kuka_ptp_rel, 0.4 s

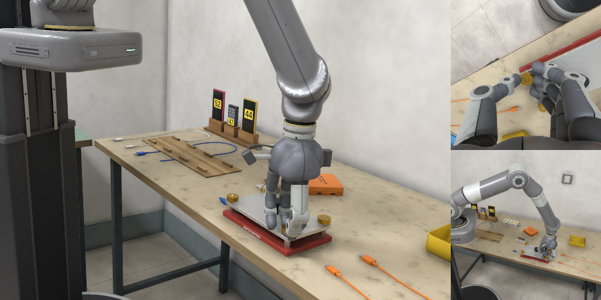R joints 10 58 11 93 -28 35 -119, 632 -15 65, 0 0 -100, -54 84 1, 23, tips 0 -22 175, 30 19 176, 0 24 178, -30 20 176. Torso joints 888. Base. Camera 874 -800 458, -42 86 -30, 89 46 5

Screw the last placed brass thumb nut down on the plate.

PTP_REL {A1 -7.49, A2 -0.86, A3 -9.83, A4 0.55, A5 16.88, A6 -1.90, A7 35.48}
GRIP(7.8)
